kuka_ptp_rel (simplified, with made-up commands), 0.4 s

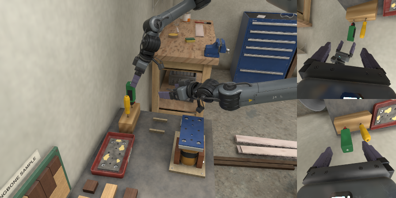R joints 58 20 -85 66 -50 -38 120, 594 -108 1067, 37 0 -93, 1 100 1, 94. L joints -24 -7 -7 100 -29 -18 -15, 413 10 1091, 71 -57 -41, 62 78 0, 94. Torso joints 757. Base. Camera 372 806 1564, 14 -83 -55, -99 -17 0

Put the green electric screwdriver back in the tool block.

R: PTP_REL {A1 1.21, A2 5.67, A3 2.86, A4 16.22, A5 -11.49, A6 -5.21, A7 12.27}
L: PTP_REL {A1 0.01, A2 0.00, A3 0.01, A4 0.07, A5 -0.02, A6 -0.06, A7 0.03}
